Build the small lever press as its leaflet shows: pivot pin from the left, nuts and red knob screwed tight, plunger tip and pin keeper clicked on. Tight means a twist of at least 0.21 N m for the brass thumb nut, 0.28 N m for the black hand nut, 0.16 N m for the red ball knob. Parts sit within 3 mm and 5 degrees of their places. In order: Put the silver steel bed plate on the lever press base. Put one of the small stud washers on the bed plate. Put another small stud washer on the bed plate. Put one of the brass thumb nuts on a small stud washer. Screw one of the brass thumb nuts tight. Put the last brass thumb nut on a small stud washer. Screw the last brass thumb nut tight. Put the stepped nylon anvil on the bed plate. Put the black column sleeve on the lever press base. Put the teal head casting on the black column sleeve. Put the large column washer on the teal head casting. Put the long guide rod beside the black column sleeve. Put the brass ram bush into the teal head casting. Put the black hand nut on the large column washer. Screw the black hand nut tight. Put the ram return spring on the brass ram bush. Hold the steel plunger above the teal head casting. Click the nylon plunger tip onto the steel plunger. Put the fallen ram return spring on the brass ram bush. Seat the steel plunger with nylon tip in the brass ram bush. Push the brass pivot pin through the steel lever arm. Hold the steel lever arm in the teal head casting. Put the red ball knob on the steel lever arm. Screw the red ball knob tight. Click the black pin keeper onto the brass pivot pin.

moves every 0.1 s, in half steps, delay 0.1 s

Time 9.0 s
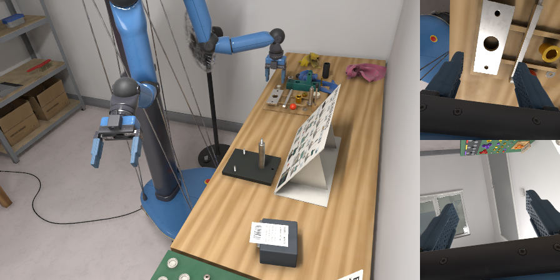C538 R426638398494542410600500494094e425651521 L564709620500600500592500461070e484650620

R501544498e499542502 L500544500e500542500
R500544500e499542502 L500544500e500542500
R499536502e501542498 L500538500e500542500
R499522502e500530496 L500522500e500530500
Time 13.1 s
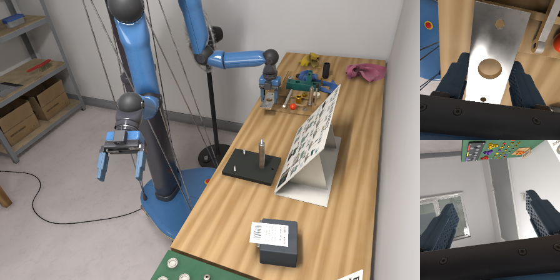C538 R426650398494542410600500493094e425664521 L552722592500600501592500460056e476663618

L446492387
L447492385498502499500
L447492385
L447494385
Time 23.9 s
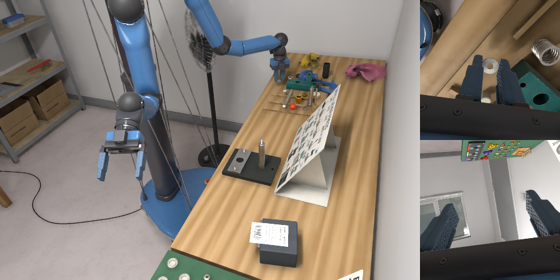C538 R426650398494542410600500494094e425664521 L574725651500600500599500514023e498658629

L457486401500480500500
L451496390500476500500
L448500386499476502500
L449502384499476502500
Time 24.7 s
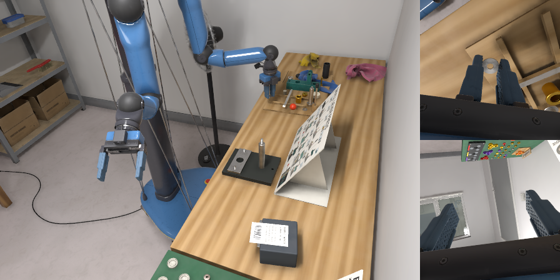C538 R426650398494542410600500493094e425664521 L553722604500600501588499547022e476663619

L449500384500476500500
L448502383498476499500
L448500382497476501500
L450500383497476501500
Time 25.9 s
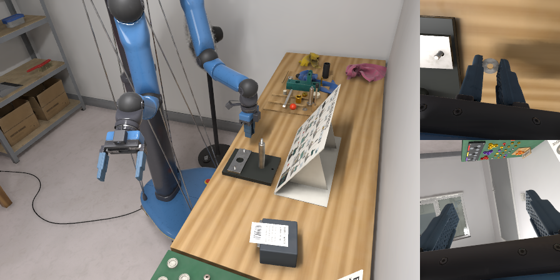C538 R426650398494542410600500493094e425664521 L521722527500600501550499586022e481660598

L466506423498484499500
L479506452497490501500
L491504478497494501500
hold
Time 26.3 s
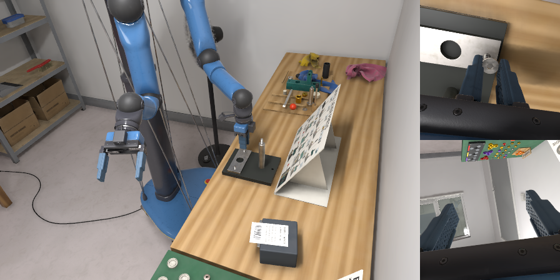C538 R426650398494542410600500494094e425664521 L515724513500600501541500591022e483655586

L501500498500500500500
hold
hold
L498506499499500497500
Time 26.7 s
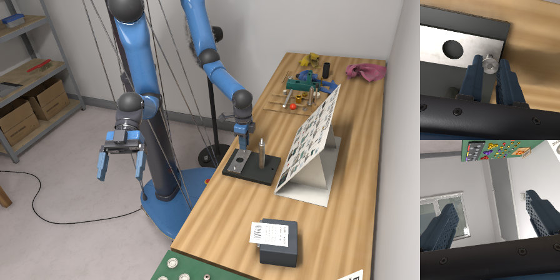C538 R426650398494542410600500494094e425664521 L515724512500600500541500591022e483655585

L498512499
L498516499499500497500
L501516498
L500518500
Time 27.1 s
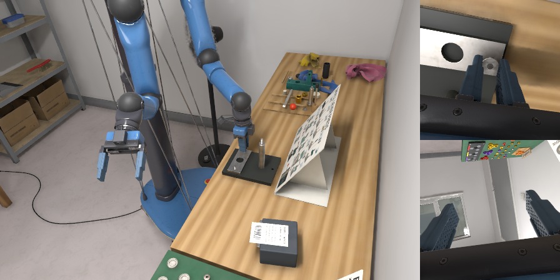C538 R426650398494542410600500494094e425664521 L515727512502600500541499591022e483655585

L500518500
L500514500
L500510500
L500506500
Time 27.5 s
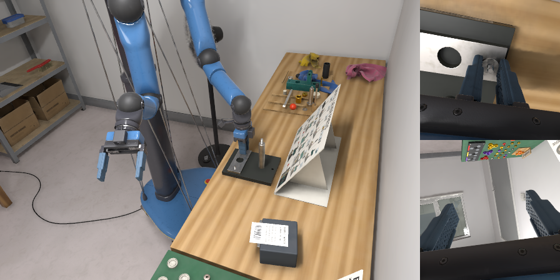C538 R426650398494542410600500494094e425664521 L515730512502600500541499591022e483655584

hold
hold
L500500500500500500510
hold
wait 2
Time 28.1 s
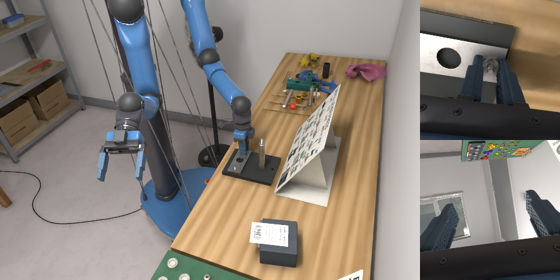C538 R426650398494542410600500494094e425664521 L515731512502600500541500591022e483655584

hold
hold
L500498500
L500486500
L501472503
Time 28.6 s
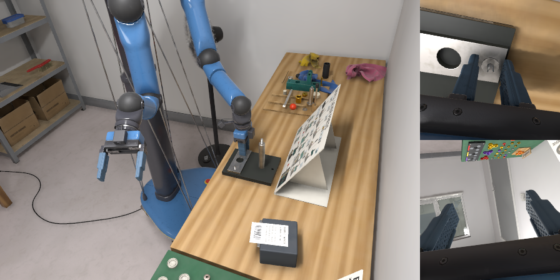C538 R426650398494542410600500494094e425664521 L515731512502600500541500591032e483655584

L511456510499502497500
L525444521495506496500
L548450543491510491500
L570460563488514488500
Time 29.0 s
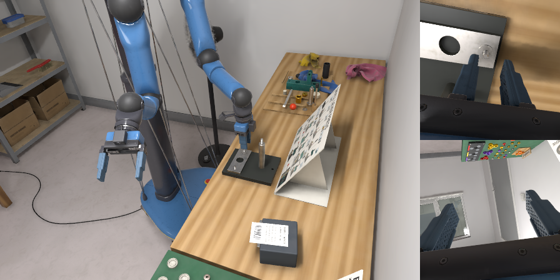C538 R426650398494542410600500494094e425664521 L517722514504600498543500590032e482656588

L585468577486518487500
L592472580485518484500
L593474583486518482500
L591474582486520482500
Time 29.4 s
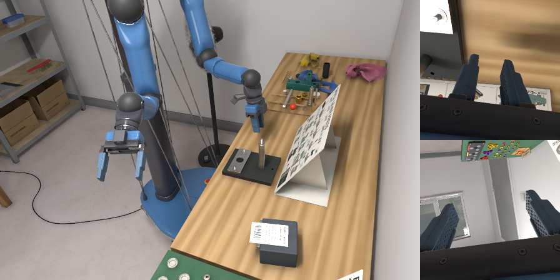C538 R426650398494542410600500494094e425664521 L535714530513598486554505584032e480661603

L592474580485520484500
L592472580485518484500
L591472582486518482500
L591474582486518482500
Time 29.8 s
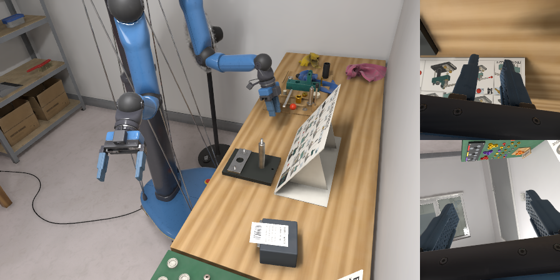C538 R426650398494542410600500494094e425664521 L555708548522594473566506575032e479662612

L592472580484518483500
L590472579484518483500
L590472579486518482500
L588474580486518482500
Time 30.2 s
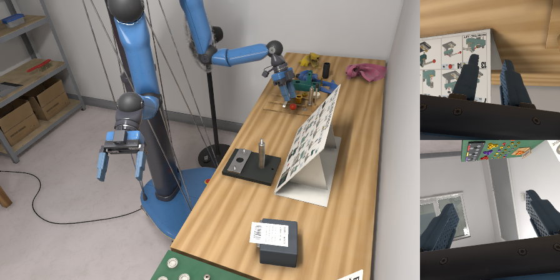C538 R426650398494542410600500494094e425664521 L575701566529586458577506564032e483662615

L583484576487518485500
L576500568489516486500
L559530553490512488500
L538554536493508492500
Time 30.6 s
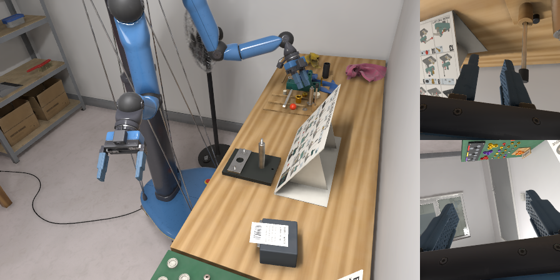C538 R426650398494542410600500494094e425664521 L593698583532578445585502552032e495659619

L518552518
L505538507
L499520502501500498500
L500506500
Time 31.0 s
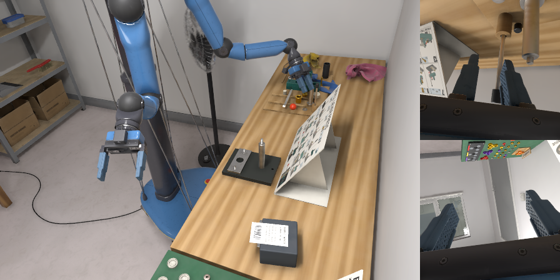C538 R426650398494542410600500494094e425664521 L599709589532574442587500549032e500658621

hold
hold
L498516499
L498532499
